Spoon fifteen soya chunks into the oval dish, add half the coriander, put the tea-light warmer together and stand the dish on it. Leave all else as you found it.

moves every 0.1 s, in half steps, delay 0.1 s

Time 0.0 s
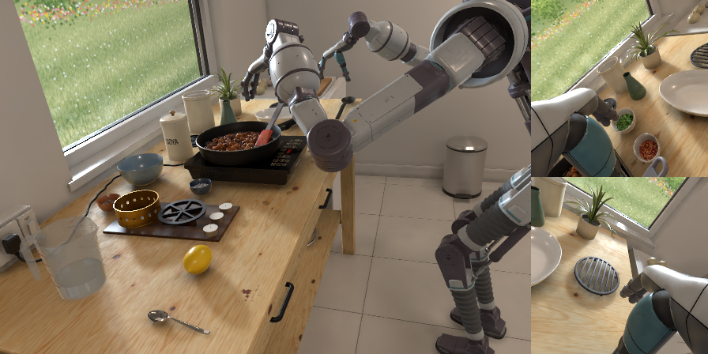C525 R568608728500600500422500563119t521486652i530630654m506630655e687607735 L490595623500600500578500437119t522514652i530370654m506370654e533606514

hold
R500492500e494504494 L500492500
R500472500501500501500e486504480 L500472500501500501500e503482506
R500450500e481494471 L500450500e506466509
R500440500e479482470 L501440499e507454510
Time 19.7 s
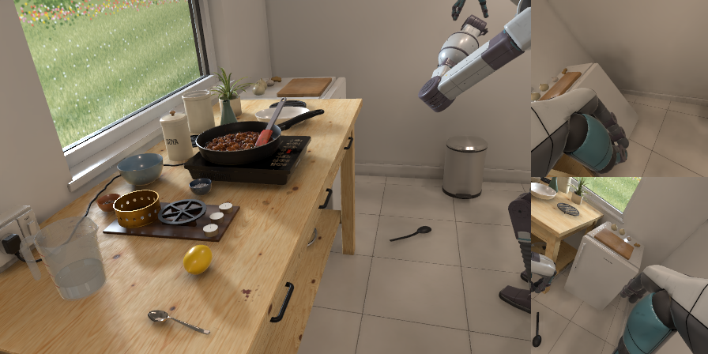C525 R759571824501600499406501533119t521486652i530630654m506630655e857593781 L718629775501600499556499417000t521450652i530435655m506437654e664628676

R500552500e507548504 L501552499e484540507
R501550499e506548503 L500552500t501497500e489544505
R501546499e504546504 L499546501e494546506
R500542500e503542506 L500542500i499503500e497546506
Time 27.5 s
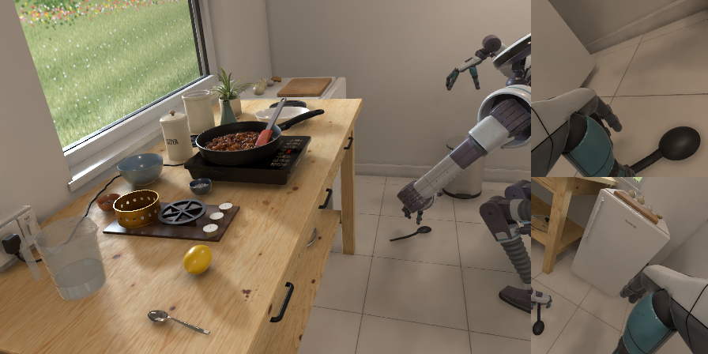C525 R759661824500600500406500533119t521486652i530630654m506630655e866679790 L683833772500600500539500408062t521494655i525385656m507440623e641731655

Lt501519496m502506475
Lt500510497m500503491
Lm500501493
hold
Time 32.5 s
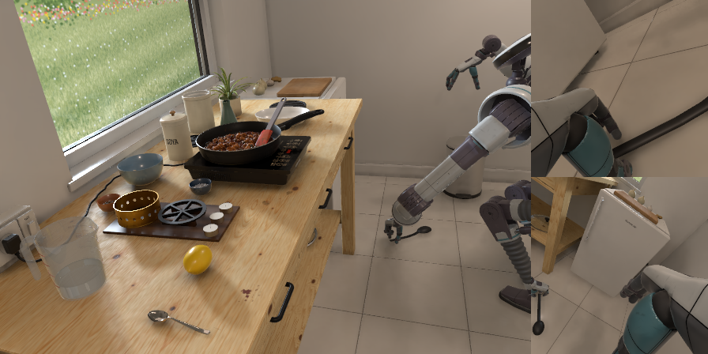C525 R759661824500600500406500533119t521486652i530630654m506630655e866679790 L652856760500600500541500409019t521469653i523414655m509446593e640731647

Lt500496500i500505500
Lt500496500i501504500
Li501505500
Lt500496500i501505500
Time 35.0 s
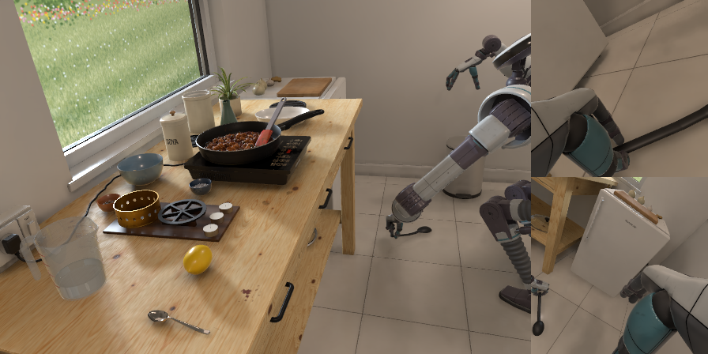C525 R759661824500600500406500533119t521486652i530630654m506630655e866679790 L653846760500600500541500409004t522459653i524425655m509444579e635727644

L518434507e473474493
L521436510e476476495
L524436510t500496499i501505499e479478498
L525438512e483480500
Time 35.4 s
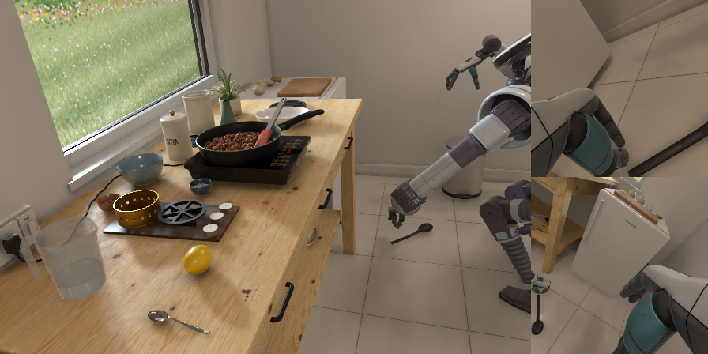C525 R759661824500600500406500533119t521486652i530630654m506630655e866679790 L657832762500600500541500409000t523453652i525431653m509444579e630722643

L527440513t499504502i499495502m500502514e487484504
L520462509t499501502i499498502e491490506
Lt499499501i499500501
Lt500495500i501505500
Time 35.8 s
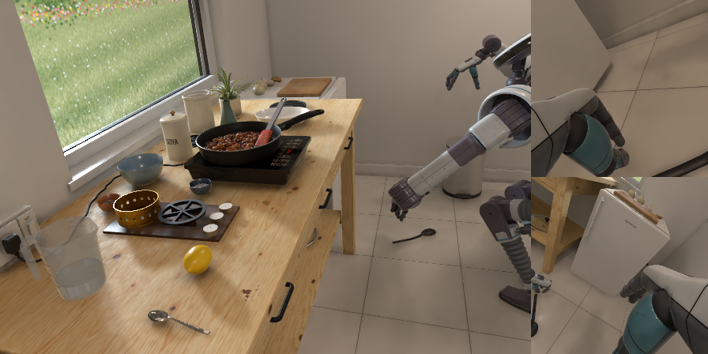C525 R759661824500600500406500533119t521486652i530630654m506630655e866679790 L661824764500600500541500409000t521455653i524429655m509446592e628720643

Lt500494500i501506500
L500500500t500499500i500502500
L497514494t500506500i499494500
L493532487500502500500t500510500i498486501
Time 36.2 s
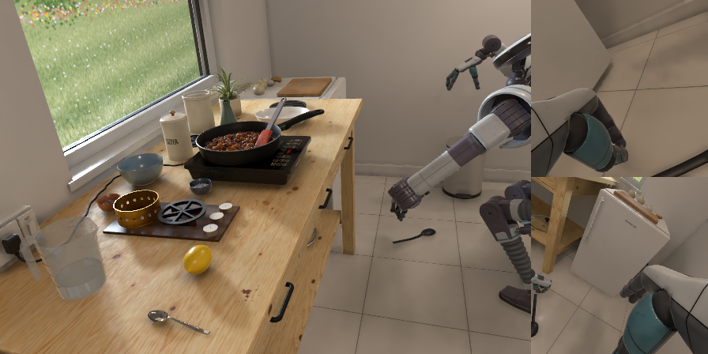C525 R759661824500600500406500533119t521486652i530630654m506630655e866679790 L661825763500600500541500409000t521453653i525432655m509446593e628720643

L490546481t500512500i499487500
L488550481500504500500t500512500i499489499
L488550481t500512500i499491499e509510494
L488548481t500509500i499492500e509510494
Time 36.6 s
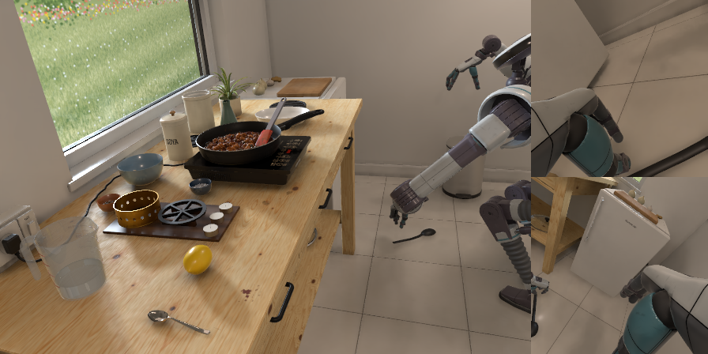C525 R759661824500600500406500533119t521486652i530630654m506630655e866679790 L658835760500600499539499408016t521467653i523417655m509446593e631723642

L489550480500504500500i499495500e511512492
L488550479e513514493
L489548483e514514495
L490544487503502500500e514516497
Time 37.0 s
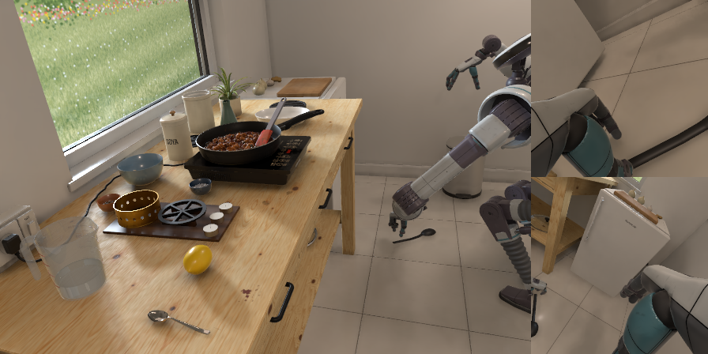C525 R759661824500600500406500533119t521486652i530630654m506630655e866679790 L656845756500600499537499407023t521472653i522412655m509446593e633726641

L493538490
L496532493
L499526499
L500526500
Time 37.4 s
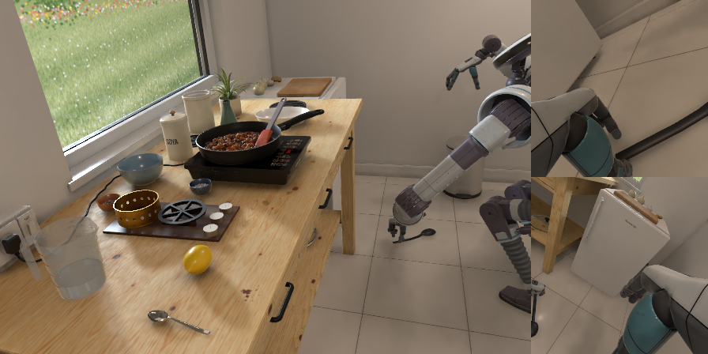C525 R759661824500600500406500533119t521486652i530630654m506630655e865679790 L655853754500600500536500407023t521472653i522412655m509446593e636729641

L501526499
L501526499
L500518500
hold
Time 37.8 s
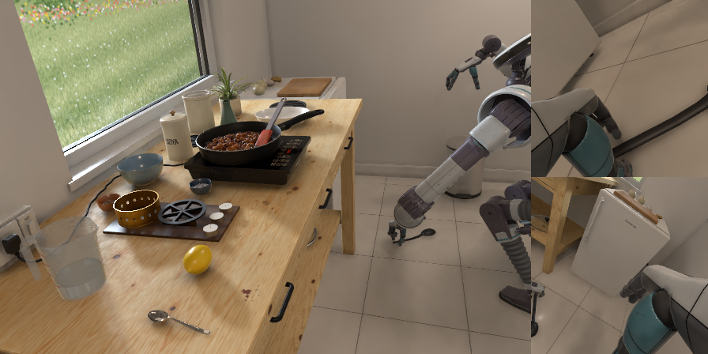C525 R759661824500600500406500533119t521486652i530630654m506630655e866679790 L655858754500600500536500407023t521472653i522412655m509446593e639732642

hold
L500500500t500497500i500501500
Lt500494500i500505500
Lt500493500
Lt500494500i501505500
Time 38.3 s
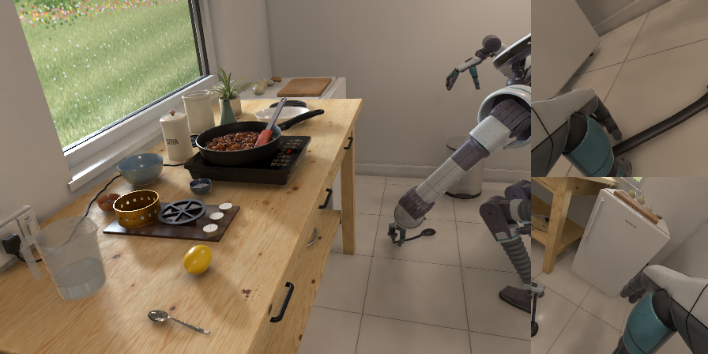C525 R759661824500600500406500533119t521486652i530630654m506630655e866679790 L655858754500600500536500407016t521467653i522415655m509446593e639732642

Lt500495500i501506500
Lt500496500
Lt500496500i500505500
Lt500495500i501505500
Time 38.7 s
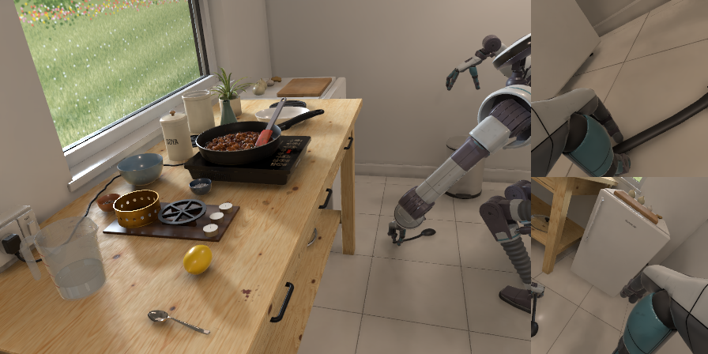C525 R759661824500600500406500533119t521486652i530630654m506630655e866679790 L655858754500600500536500407008t522462653i523421655m509446593e639732642

Lt500495500i501505500
Lt500495500i501505500
Lt500498499i500503499
Lt500494498i500506498m500500498
Lt501491497i501509497m500501496
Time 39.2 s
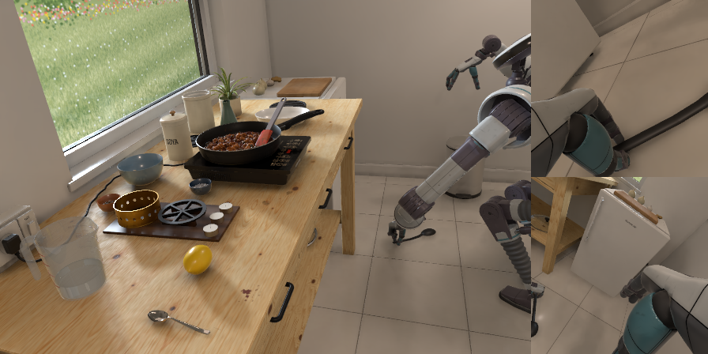C525 R759661824500600500406500533119t521486652i530630654m506630655e866679790 L655858754500600500536500407004t522459654i524424655m509446593e639732642

hold
Lt501490497i502510497m500500496
Lm500500496
Lm500500496
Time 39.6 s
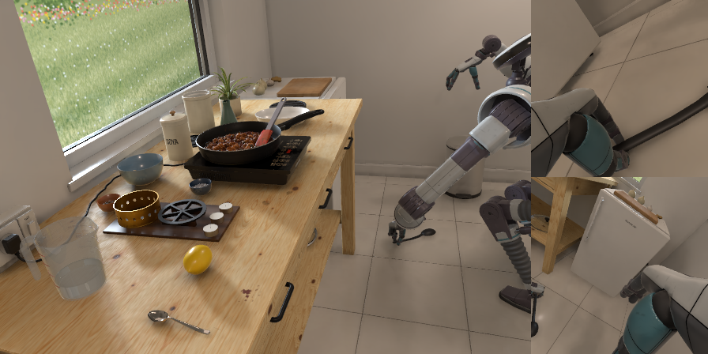C525 R759661824500600500406500533119t521486652i530630654m506630655e865679790 L655858754500600500536500407002t522458653i524425655m509446588e639732642

Lm500500496
hold
Lm500500496
hold
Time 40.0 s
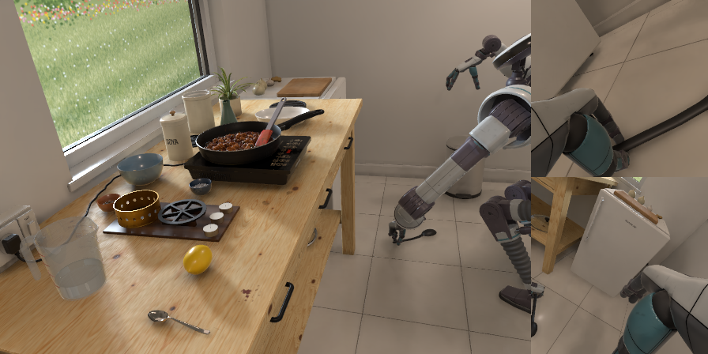C525 R759661824500600500406500533119t521486652i530630654m506630655e865679790 L655858754500600500536500407002t522458653i524425655m509446584e639732642

Lm500499497
hold
hold
L501488501m500499498
L504474501
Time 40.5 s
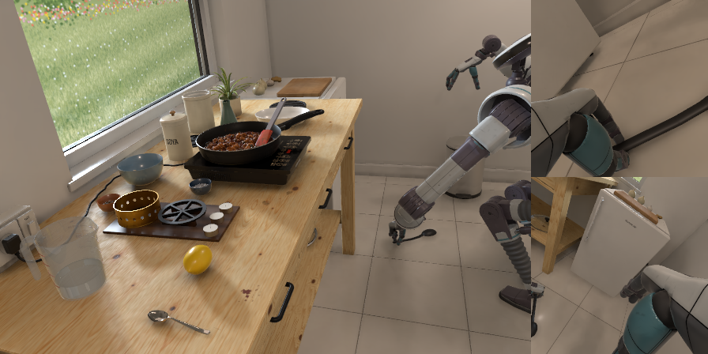C525 R759661824500600500406500533119t521486652i530630654m506630655e866679790 L655858754500600500536500407003t522458653i524425655m509445580e639732642

L504464501e479480498
L506464503e477478500
L506462503e480482497
L507464502
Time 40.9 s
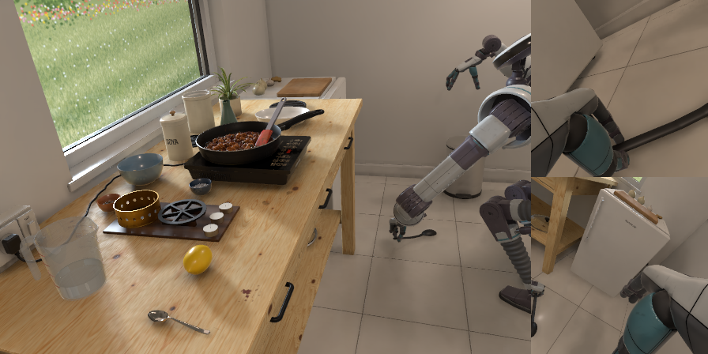C525 R759661824500600500406500533119t521486652i530630654m506630655e866679790 L656850755500600501536501407003t522458653i524425655m509444578e635728641

L506462503
L510462504
L511456506
L515448507
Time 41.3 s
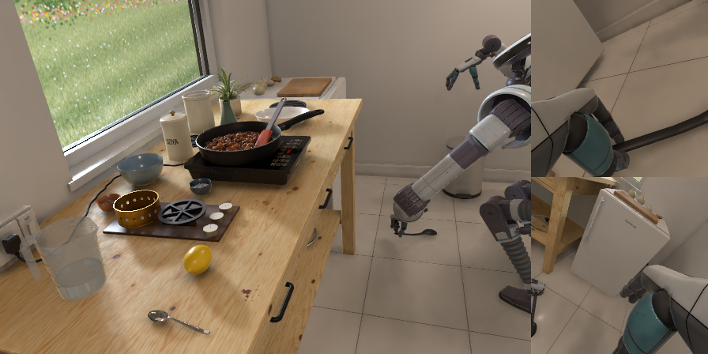C525 R759661824500600500406500533119t521486652i530630654m506630655e866679790 L658842755500600500536500407003t522458653i524425655m509444578e632725639

L521442507e479478501
L525442509
L525440512
L528442512
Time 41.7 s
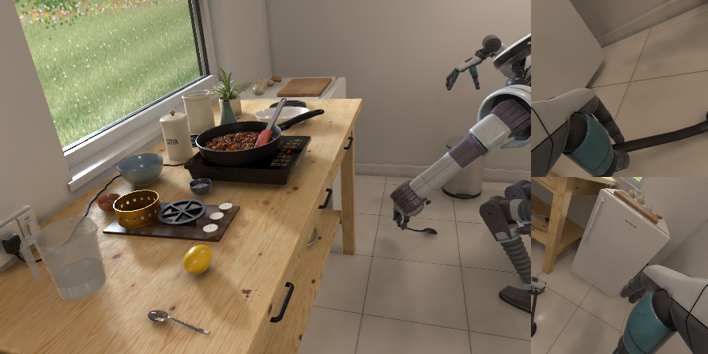C525 R759661824500600500406500533119t521486652i530630654m506630655e865679790 L662830757500600501536501407003t522458653i524425655m509444578e629721639

L532444513
L537448515e491488517
L539450515
L541450516
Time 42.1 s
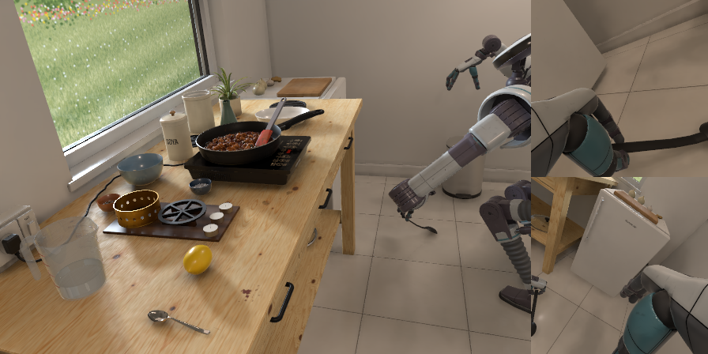C525 R759661824500600500406500533119t521486652i530630654m506630655e865679790 L669819760500600501536501407003t522458653i524425655m509444578e627719641

L542452518
L544454519
L545458518e505500528
L549460519e507500533
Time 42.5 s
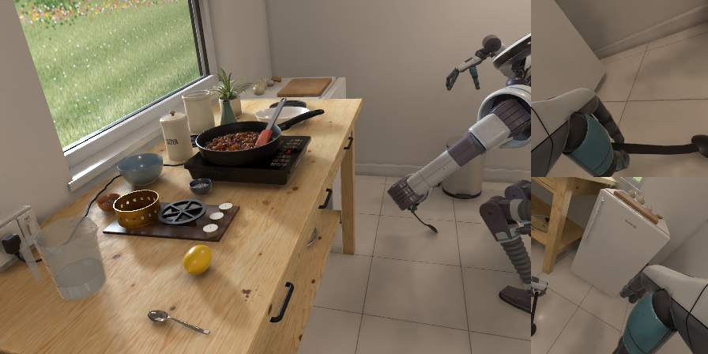C525 R759661824500600500406500533119t521486652i530630654m506630655e865679790 L678809763500600501536500407003t522458653i524425655m509444578e628720645

L551462521
L552466519
L553468521
L556472521e519512540
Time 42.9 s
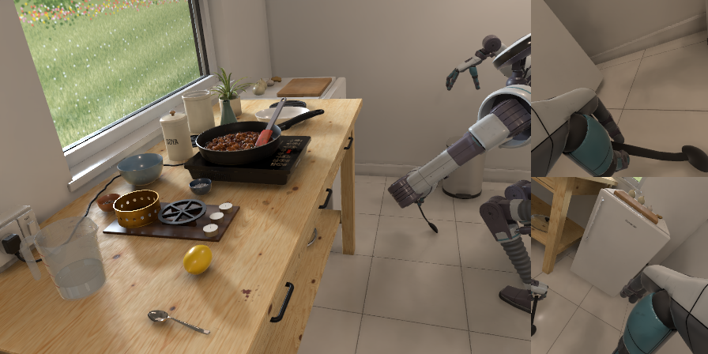C525 R759661824500600500406500533119t521486652i530630654m506630655e866679790 L689801767500600500536500407003t522458653i524425655m509444578e631722651

L558474522e519510543
L556476523
L553478521
L548482518t502491498i501510497
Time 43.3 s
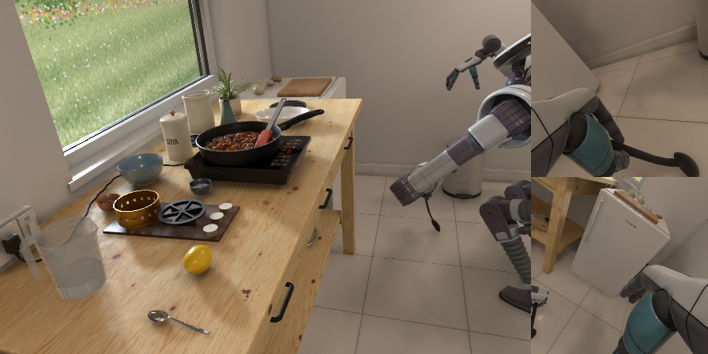C525 R759661824500600500406500533119t521486652i530630654m506630655e865679790 L700796772500600500536500407003t522458653i524425655m509444578e636725660

L542484518e521508533
L542484518e519506534
L539484515e519506531
L541484513
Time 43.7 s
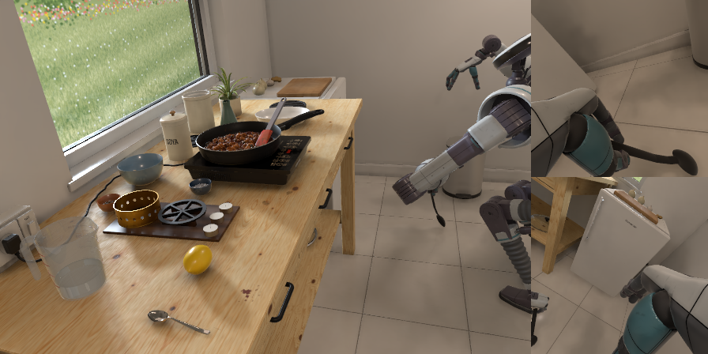C525 R759661824500600500406500533119t521486652i530630654m506630655e865679790 L710792775500600500536500407003t522458653i524425655m509444578e640726666

L532480513
L528478512
L520476509
L520476506
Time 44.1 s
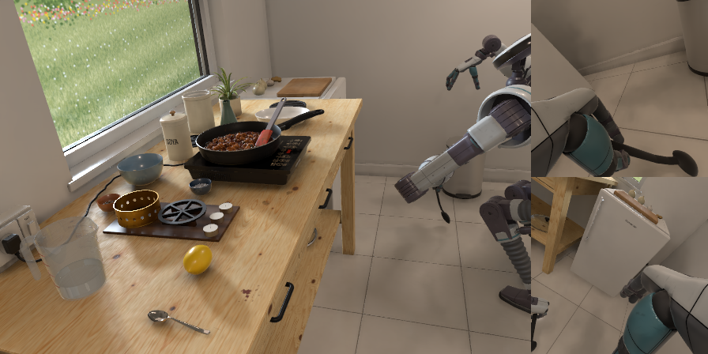C525 R759661824500600500406500533119t521486652i530630654m506630655e865679790 L716788778500600500536500407003t522458653i524425655m509444578e643727671

L513482504
hold
hold
hold
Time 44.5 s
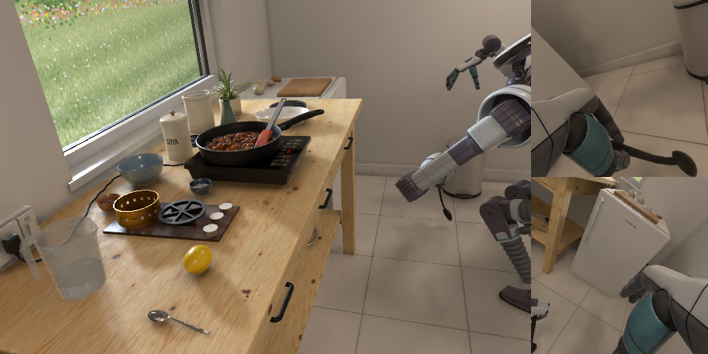C525 R759661824500600500406500533119t521486652i530630654m506630655e865679790 L718785779500600500536500407003t522458653i524425655m509444578e644728672

L500498500500510500500e486486503
L497498500500520500500
L496498501500530500500
L497500500499536499500
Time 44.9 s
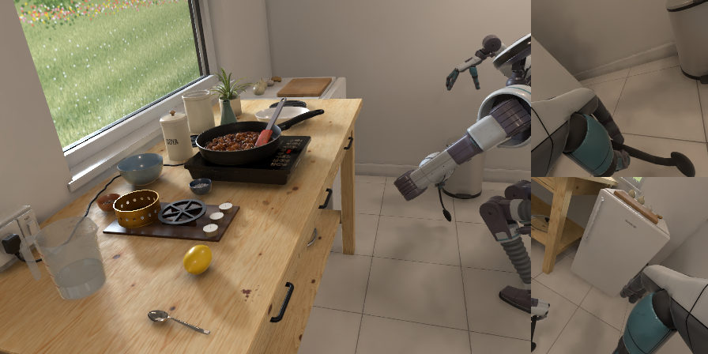C525 R759661824500600500406500533119t521486652i530630654m506630655e866679790 L718785779499600500527500404003t522458653i524425655m509444578e640724672

L497500500499540499500e460462497
L496500499500542497500
L496500499500542497500
L496500499500542497500e463454505
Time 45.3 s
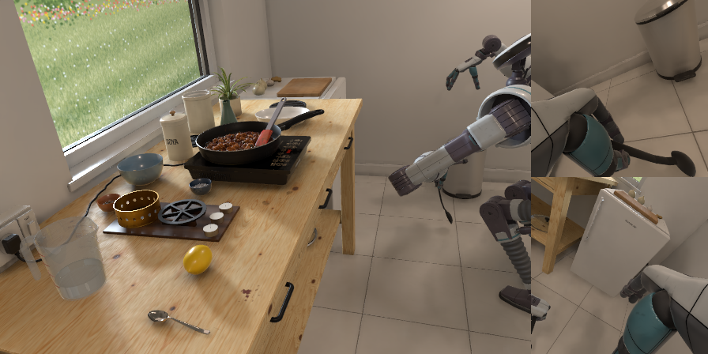C525 R759661824500600500406500533119t521486652i530630654m506630655e866679790 L718786778499600500499500400003t522458653i524425655m509444578e633716672

L496498501500542497500
L496498501500542497500
L494500500499540499500
L494500500499540499500e473442526
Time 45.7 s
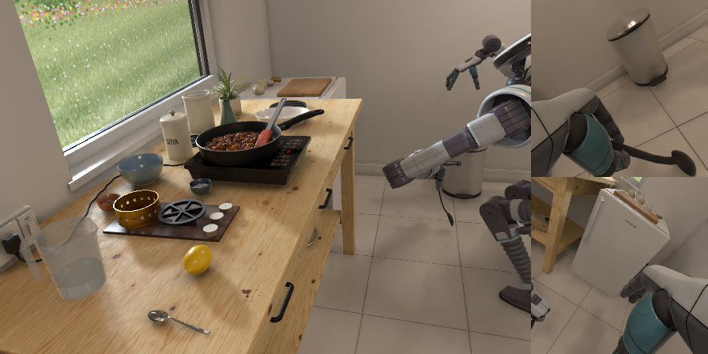C525 R759661824500600500406500533119t521486652i530630654m506630655e865679790 L717786778499600500469500405003t522458653i524425655m509444578e627707675

L496500501499542499500
L496498501500542497500
L497498500500542497500
L497500500499542499500
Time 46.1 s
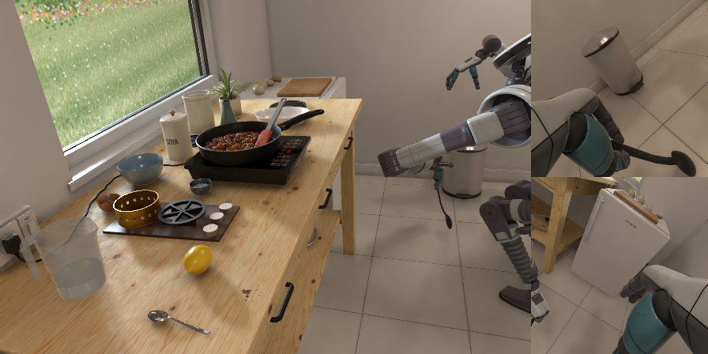C525 R759661824500600500406500533119t521486652i530630654m506630655e865679790 L716786778499600501442500418003t522458653i524425655m509444578e623694681

L497500500499542499500
L496498501499540499500e498430552
L496498501504538501500
L497498500511538503500
